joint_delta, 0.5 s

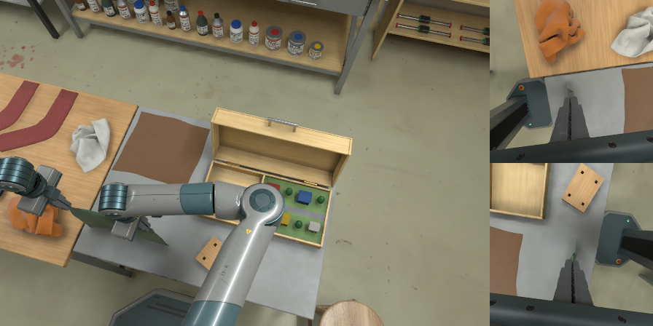R joints 81 16 -91 122 -99 91 17, 427 10 234, 0 0 -100, -100 1 0, 2. L joints 88 59 -99 136 -99 83 -13, 428 273 236, 0 0 -100, 100 0 0, 2. Torso joints 842. Base. Camera 268 -339 1265, 39 10 -92, 25 -97 0

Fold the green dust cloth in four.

R465507473398453462399503 L449461487389454458438500 B500500500
